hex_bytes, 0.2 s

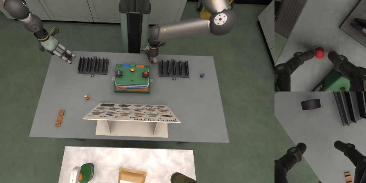R -450 752 524, 0 100 -1, 94 0 -35, 51, tips 0 -35 145, 23 102 129, 0 33 147, -23 102 130. L 116 885 587, 0 100 0, 47 0 -88, 24, tips 0 23 144, 23 -102 129, 0 -18 145, -23 -102 130. Base. Camera 906, 2 93 37, 100 -3 0

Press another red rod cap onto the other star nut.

7FE7FB80280080080099C80080080080080080080080080080080080080080381080080C803C8B8008768358007CB7D980073285A8007DA7DA800800800
